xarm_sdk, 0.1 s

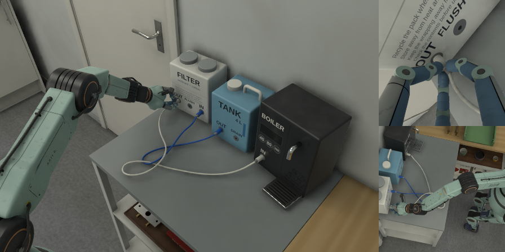R 647 441 60, 76 10 -64, -59 -29 -75, 6, tips 0 -7 145, 12 8 146, -9 8 146. Camera 132 -526 943, 38 63 -68, 83 -55 -4
arm.set_servo_cartesian([647.5, 441.3, 60.4, -130.1, -9.2, -74.6])
arm.set_gripper_position(37)
arm.move_thumb(0.0, -6.7, 144.7)
arm.move_index(11.7, 8.3, 146.4)
arm.move_middle(-8.9, 8.4, 145.6)

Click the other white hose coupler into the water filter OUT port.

arm.set_servo_cartesian([644.6, 439.6, 58.5, -129.8, -9.0, -74.5])
arm.set_gripper_position(0)
arm.move_thumb(0.0, -4.5, 143.8)
arm.move_index(3.0, 2.0, 142.5)
arm.move_middle(-3.8, 2.4, 142.8)
